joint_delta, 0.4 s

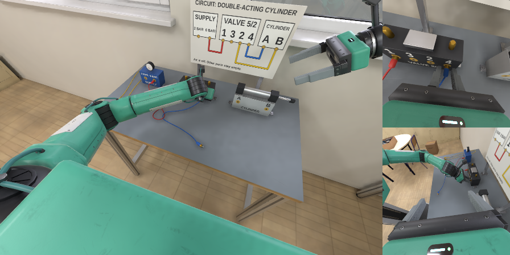R joints 65 36 -33 97 -71 89 -33, 590 -127 343, -5 82 -56, 100 4 -4, 110. L joints 57 33 -65 96 -153 70 57, 741 159 55, 70 -3 -71, -4 -100 0, 26. Torso joints 586. Base. Camera 127 24 570, 58 20 -79, 33 -95 0

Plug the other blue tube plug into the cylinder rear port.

R500500500501500500501500 L509559510590576481424500 B500500500
